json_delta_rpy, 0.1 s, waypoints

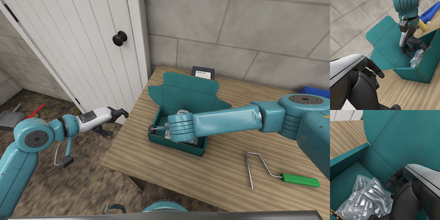R 425 -68 41, 0 0 -100, 95 -32 0, 44, tips 15 6 120, 15 87 121, 6 43 74. L 401 159 122, 28 -33 -90, -58 69 -43, 44, tips 15 -7 120, 14 -88 120, 6 -43 75. Base. Head -1 53. Camera 134 -1 558, 60 -1 -80, -2 -100 0

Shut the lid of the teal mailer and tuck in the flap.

{"right": {"position": {"x": 1.8, "y": 21.2, "z": 39.7}, "rotation": {"roll": 0.2, "pitch": 0.3, "yaw": -0.2}, "thumb": {"thumb_x": 0.0, "thumb_y": -0.1, "thumb_z": 0.0}, "index": {"index_x": 0.0, "index_y": -0.2, "index_z": 0.0}, "middle": {"middle_x": 0.0, "middle_y": 0.1, "middle_z": -0.3}}, "left": {"position": {"x": -0.2, "y": 0.0, "z": -1.0}, "rotation": {"roll": 0.1, "pitch": 0.2, "yaw": -0.1}, "thumb": {"thumb_x": -0.1, "thumb_y": -0.2, "thumb_z": -0.8}, "index": {"index_x": 0.9, "index_y": 1.0, "index_z": 0.2}, "middle": {"middle_x": 0.0, "middle_y": 0.0, "middle_z": 0.1}}, "base": {"forward": -0.4, "left": 0.0, "turn_left": 0.0}, "head": {"pan": 0.2, "tilt": 0.0}}
